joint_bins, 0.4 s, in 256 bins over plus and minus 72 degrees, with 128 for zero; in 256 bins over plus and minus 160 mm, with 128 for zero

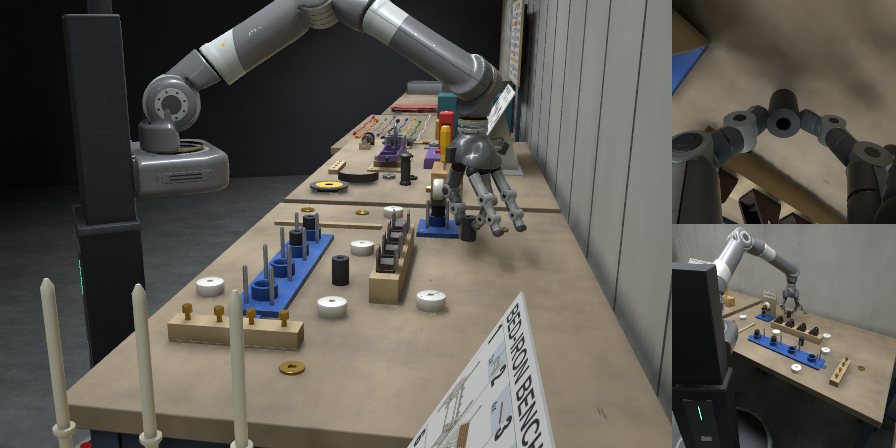R joints 11 52 -39 80 15 71 5, 589 -374 77, 0 0 -100, 16 -99 0, 25, tips 0 -25 175, 30 113 166, 0 22 177, -30 112 167. Torso joints 768. Base. Camera -207 -1558 443, 37 89 -26, 92 -39 -1

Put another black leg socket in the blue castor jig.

114 110 107 156 129 124 154 17 128 128 128 128 120 132 128 128 128 128 120 133 127 128 128 128
